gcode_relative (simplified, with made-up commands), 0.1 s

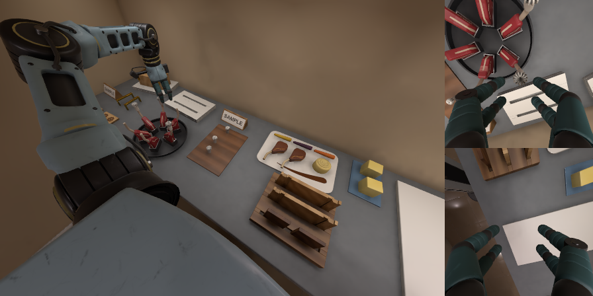R 385 -294 219, 0 0 -100, 99 -14 0, 59, tips 19 -38 131, 19 38 131, -19 37 131, -19 -37 131. L 386 641 153, 0 0 -100, 30 95 0, 43, tips 19 30 131, 19 -29 131, -19 -29 131, -19 29 131. Base. Head 41 52. Camera 110 51 529, 46 41 -79, 66 -75 0

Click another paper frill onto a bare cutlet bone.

T1 G91 G1 X0.0 Y0.0 Z0.0 A0.0 B0.0 C0.0 S59.7
T2 G91 G1 X3.1 Y-13.6 Z4.0 A0.0 B-0.1 C1.0 S42.5
